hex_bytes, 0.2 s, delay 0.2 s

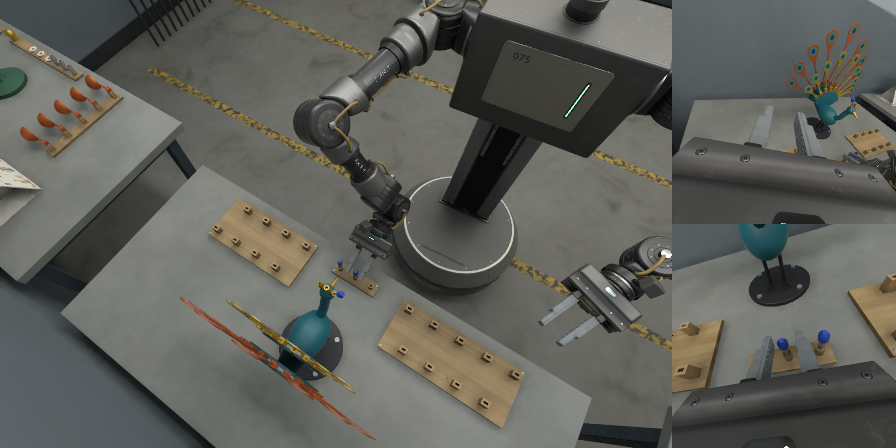R 17 982 329, -48 50 -72, -84 -1 55, 30. L 357 684 120, -83 20 -53, -54 0 84, 30. Base. Camera 1031, -3 90 44, 100 4 0

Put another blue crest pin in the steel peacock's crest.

800800800800800800E4B800800800800800800B90800800800
